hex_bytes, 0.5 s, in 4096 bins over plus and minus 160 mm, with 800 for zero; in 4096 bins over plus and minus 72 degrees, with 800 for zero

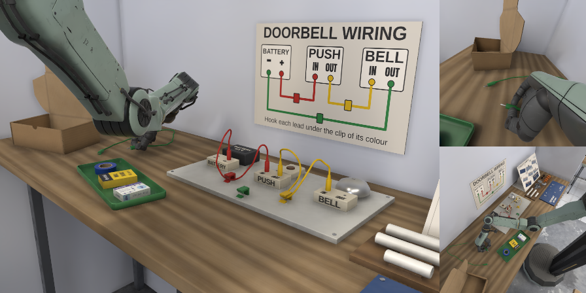R -260 360 1170, -37 91 -20, -46 0 89, 0, tips 22 42 128, 25 67 130, 8 52 79, -14 49 71. Camera 377, 0 29 96, 100 0 0

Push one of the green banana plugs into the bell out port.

8297F87A27FA806805FFF8008008007F87F47FE80080E7EC7FF8227C9
